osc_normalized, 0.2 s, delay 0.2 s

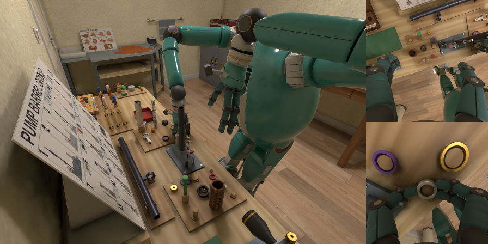R 377 -67 19, -2 -3 -100, -58 -82 4, 31, tips 0 -25 129, 12 23 130, -12 23 130. L 335 283 333, 26 -2 -97, -9 -100 0, 126, tips 0 74 145, 12 -73 146, -12 -74 147. Base. Camera 542 733 617, -19 -82 -54, -97 23 -1

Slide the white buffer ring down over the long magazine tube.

[0.038, 0.096, 0.201, 0.001, -0.002, -0.047, 0.75, 0.000, 0.000, 0.000, 0.000, 0.000, 0.000, 0.000, 0.000, 0.000, 0.000, 0.000, 0.000, 0.000, 0.000, 0.000, -0.52, 0.000, -0.023, 0.002, 0.000, 0.051, 0.002, 0.000, 0.049, 0.002, 0.000, 0.000, 0.000]
